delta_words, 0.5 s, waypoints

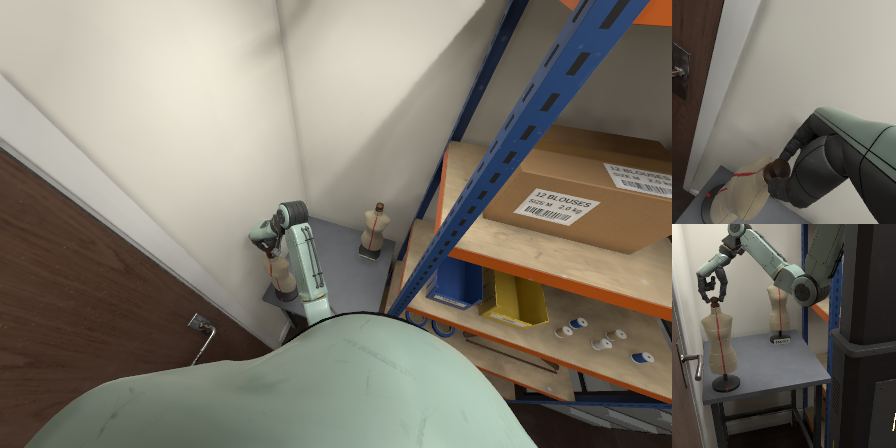R -239 700 418, 0 100 0, -94 0 35, 15, tips 20 32 149, 20 80 151, 8 53 84, -13 51 75. Base. Head 21 52. Camera 1085, 0 79 61, 100 0 0

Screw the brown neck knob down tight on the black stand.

R near 1 tipaway 0 close 8t480506500i520494500m500500500r500500500 B500500500
